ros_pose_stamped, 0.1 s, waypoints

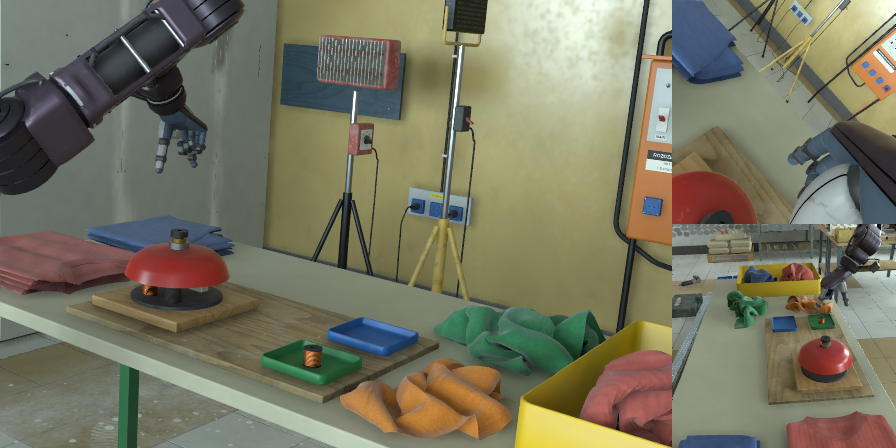R 525 -25 271, 0 0 -100, 100 9 0, 61, tips 13 -11 103, 13 89 104, 5 37 63, -8 34 56, -18 33 50. Base. Camera -644 -1062 505, 84 51 -20, 53 -84 7
pose: {position: {x: 0.5245, y: -0.0247, z: 0.2715}, orientation: {x: -0.676, y: -0.737, z: 0.000, w: 0.001}}
gripper: {position: 0.0608}
thumb: {thumb_x: 0.0127, thumb_y: -0.0106, thumb_z: 0.1032}
index: {index_x: 0.0130, index_y: 0.0889, index_z: 0.1039}
middle: {middle_x: 0.0054, middle_y: 0.0367, middle_z: 0.0625}
ring: {ring_x: -0.0083, ring_y: 0.0338, ring_z: 0.0558}
little: {little_x: -0.0176, little_y: 0.0326, little_z: 0.0504}
base: {forward: 0.0000, left: 0.0000, turn_left: 0.000}

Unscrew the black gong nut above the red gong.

pose: {position: {x: 0.5245, y: -0.0254, z: 0.2510}, orientation: {x: -0.675, y: -0.738, z: -0.002, w: 0.000}}
gripper: {position: 0.0609}
thumb: {thumb_x: 0.0125, thumb_y: -0.0103, thumb_z: 0.1033}
index: {index_x: 0.0134, index_y: 0.0890, index_z: 0.1042}
middle: {middle_x: 0.0054, middle_y: 0.0367, middle_z: 0.0624}
ring: {ring_x: -0.0083, ring_y: 0.0338, ring_z: 0.0556}
little: {little_x: -0.0174, little_y: 0.0327, little_z: 0.0504}
base: {forward: 0.0003, left: 0.0000, turn_left: 0.000}
